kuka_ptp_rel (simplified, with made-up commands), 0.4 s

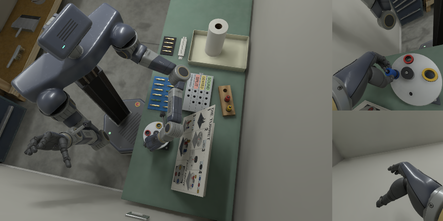R joints 8 29 12 141 1 -12 5, 351 -303 616, 83 -26 50, -52 -1 85, 96, tips 15 -12 123, 21 106 124, 4 106 125, -13 107 122, -28 104 102. L joints 14 68 -73 70 98 -85 -71, 446 -35 110, 0 0 -100, 54 84 0, 17, tips 18 -31 124, 24 -64 125, 6 -62 124, -10 -40 62, -21 -39 56. Torso joints 634. Base. Camera 700 -117 1271, -26 21 -94, 75 66 -6

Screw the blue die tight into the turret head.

R: PTP_REL {A1 -0.27, A2 0.11, A3 0.02, A4 0.21, A5 -0.21, A6 -0.23, A7 -0.06}
L: PTP_REL {A1 -12.12, A2 5.20, A3 -0.78, A4 -16.75, A5 4.00, A6 -16.51, A7 -30.98}
L: GRIP(0.5)
L: SET_thumb({thumb_x -4.2, thumb_y 7.1, thumb_z 5.8})
L: SET_index({index_x 0.5, index_y -2.4, index_z 1.7})
L: SET_middle({middle_x 0.7, middle_y -3.6, middle_z 2.5})
L: SET_ring({ring_x 0.1, ring_y 0.1, ring_z -2.8})
L: SET_little({little_x 0.0, little_y -0.5, little_z -2.8})
